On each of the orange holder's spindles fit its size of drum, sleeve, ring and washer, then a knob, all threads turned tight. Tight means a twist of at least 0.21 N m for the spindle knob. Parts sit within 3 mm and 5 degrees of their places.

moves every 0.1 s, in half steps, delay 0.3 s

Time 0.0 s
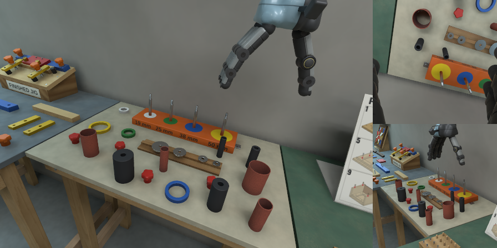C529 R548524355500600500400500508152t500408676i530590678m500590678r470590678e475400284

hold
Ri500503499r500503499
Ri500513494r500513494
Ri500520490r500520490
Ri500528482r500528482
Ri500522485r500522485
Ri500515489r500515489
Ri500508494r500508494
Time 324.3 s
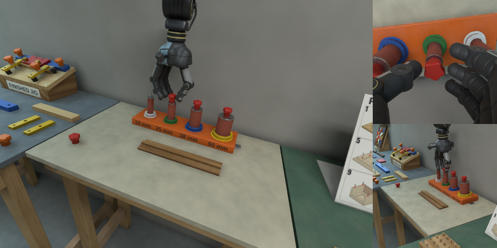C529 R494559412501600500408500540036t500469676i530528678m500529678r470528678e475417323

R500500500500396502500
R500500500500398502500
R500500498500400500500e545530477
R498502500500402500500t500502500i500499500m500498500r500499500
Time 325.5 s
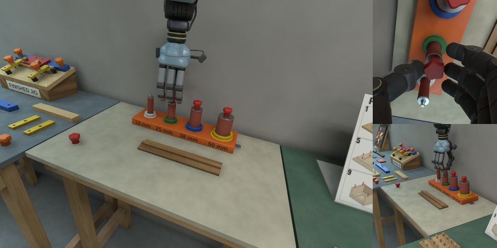C529 R494559412501600500487500401026t500474676i530523678m500523678r470522678e497430312

R498500500500542500500t500514496i500497499m500494498r500496499
R498500498500578500500m500494498
R498500496502598500500m500493498r500497499e468472514
R498500496502602500500
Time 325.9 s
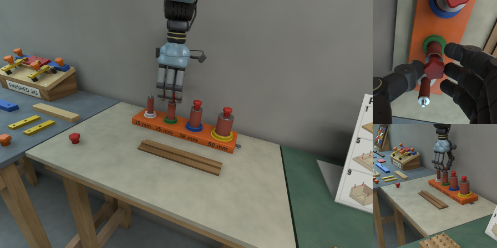C529 R494559412501600500485500401026t500474676i530521677m500523678r470520677e497430312

R498500496500602500500
R498500496500602500500
R498498498500604500500
R497498496500606500500
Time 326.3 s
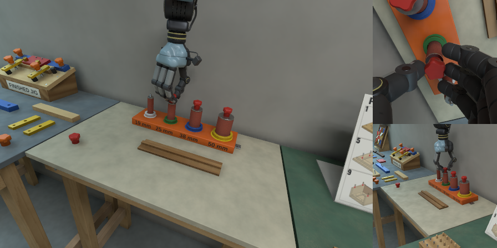C529 R494560412500600501432501426024t500475676i530518677m500523678r470516676e491425315

R496498498500606500500m500493498
R497498496500606500500
R496498498500606500500
R496498498500606500500e459482519
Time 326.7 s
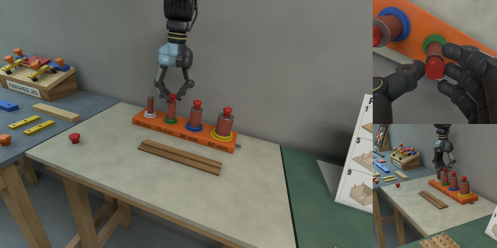C529 R494560412500600500400500498024t500476676i530518677m500523678r470516676e482420320

R496496498500604500500t500511496i500499500m500491498r500499500
R496496498502604500500
R494496499502606500500
R494496501500606500500m500490497
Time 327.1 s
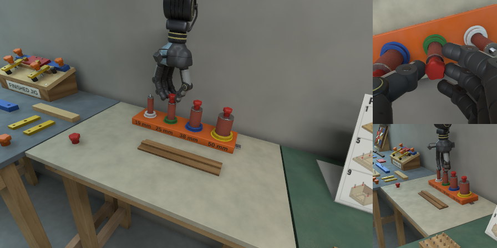C529 R494560412500600500425500566024t500476676i530518677m500523678r470516676e474417324

R496498502500606500500i500499500m500489497
R496496502500608500500
R496496502500610500500
R496496502500610500500
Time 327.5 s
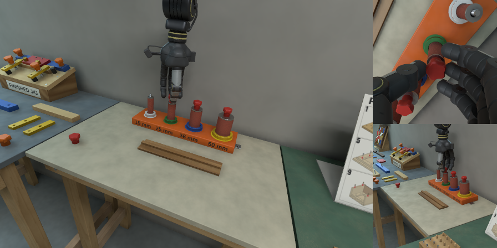C529 R494560411500600500487500599024t500477676i530517677m500524679r470515676e465414329

R498496502500610500500
R498496504500610500500
R498496504500610500500e459500521
R498496502500610500500
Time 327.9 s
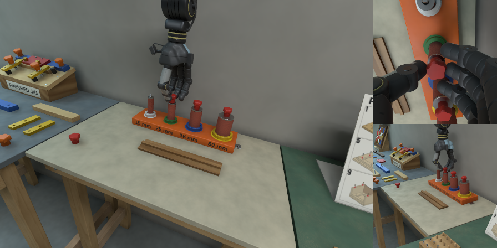C529 R494560411500600500559500581024t500477675i530516676m500524679r470515676e456412334

R498496502502602500500t500507498m500491497
R500496502500564500500t500502499m500497499
Rt500499500m500500499
R500498500500500500500i500501500m500500499r500501500
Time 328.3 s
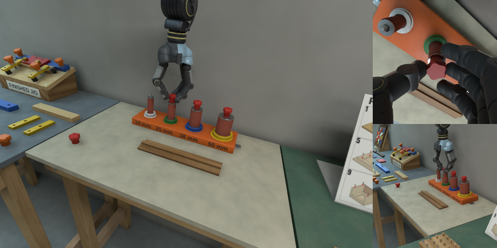C529 R494560411500600500598500518024t500478675i530516676m500525679r470515676e448413338

R500498500500488498500t500499500i500502500m500501500r500502500
R500498500500454498500t500499500
R500500500500418500500t500497500i500504500m500503500r500504500
R502500498500396500500t500493500i500509501m500505500r500509501
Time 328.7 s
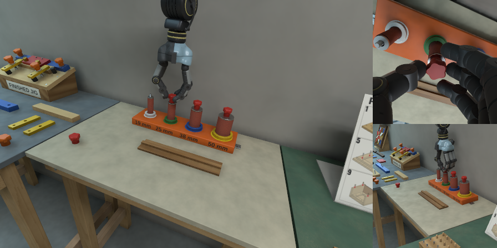C529 R494560412500600500600500500027t500476676i530516677m500526679r470515676e445413340

R500500498498392500500i500509501m500504499r500510501
R498500500498392500500i500508501m500501499r500509501
R500500500500394500500t500498500m500498499r500505501
R502500498500394500500r500503501
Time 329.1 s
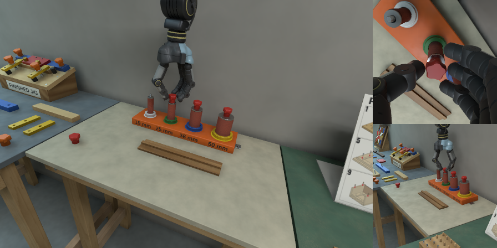C529 R494560412500600500584499554034t500472676i530522677m500530679r470521676e450412337

R500500498500392500500e549506474
R498500500498392500500
R502502498498392500500
R500502498498394500500
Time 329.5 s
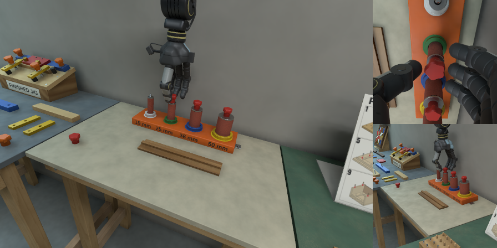C529 R494560412501600500525499597037t500469676i530528678m500529678r470528678e458413332

R500502500500394500500
R500500500500392502500
R500500498498394502500
R500500500498396500500e547518475
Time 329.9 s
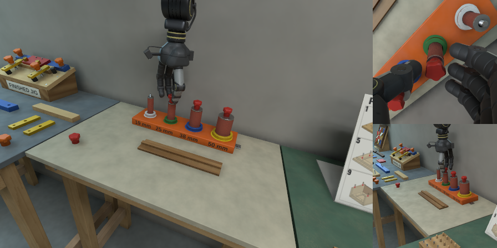C529 R494560412501600500452500587036t500469676i530528678m500529678r470528678e467414328

R500500502500398500500
R500500500500398500500
R500502498500398500500
R498502500500396500500
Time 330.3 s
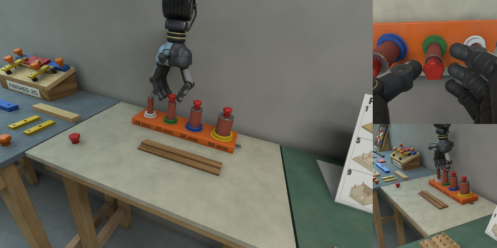C529 R493560412501600500405501531036t500469676i530528678m500529678r470528678e476417323

R500500498498398500500
R500502500498400500500
R500500500498400500500e545532477
R498502500500400502500t500503500i500498500m500497500r500497500
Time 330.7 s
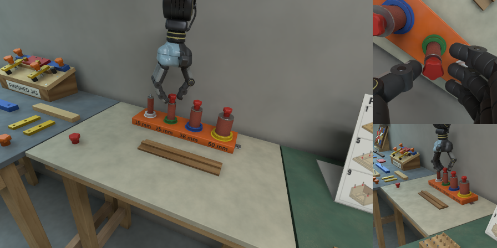C529 R494560412500600500408501461036t500469676i530528678m500529678r470528678e485421318

R502500498500402502500t500505500i500496500m500493500r500495500
R500500500500412502500m500495500
R498500500500444500500t500505500i500496500m500495500r500495500
Rt500499500i500496500m500495500r500495500
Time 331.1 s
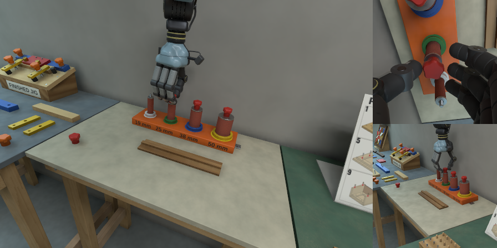C529 R494560412500600500455500411034t500470676i530527678m500528678r470527678e493427314

Ri500496500
Ri500496501m500501500
Rt500505499i500501500m500499500
R500502502500524500500t500510497i500499499m500497499r500498499
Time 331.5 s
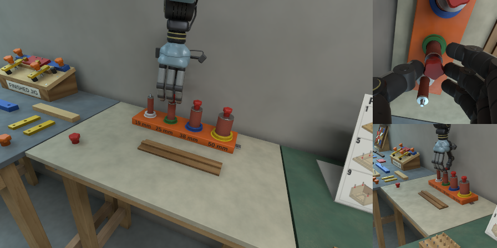C529 R494559412500600500487501401027t500472676i530522678m500522678r470521678e498431312

R500502500500562500500t500514496i500497498m500494498r500496498
R500500500500592500500m500494498
R500500498500602500500m500493498r500497499
R500498498500602500500
